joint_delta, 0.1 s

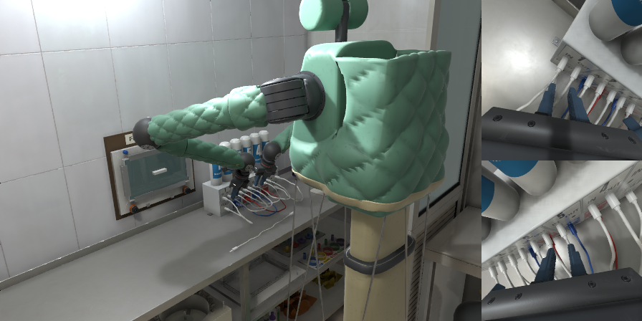R joints 78 44 -119 115 -146 57 -70, 674 -163 129, 43 7 -90, -20 -97 -17, 24. L joints 76 28 -117 113 -144 71 -50, 647 15 127, 44 1 -90, 38 -91 17, 24. Torso joints 925. Base. Camera -763 1078 880, 75 -59 -31, -63 -78 -4

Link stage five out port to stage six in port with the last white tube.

R478499514522486579586500 L479512506522505567584500 T502 B500500500
